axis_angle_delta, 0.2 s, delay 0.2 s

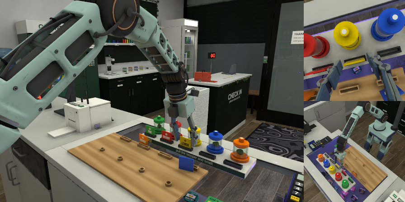R 697 59 72, 29 0 -96, 1 -100 1, 65. Base. Camera 53 -353 420, 72 65 -25, 67 -74 -1

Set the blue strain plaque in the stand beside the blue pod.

position: -0.1 0.0 1.6; rotation: 0.00 0.03 -1.00 0.5
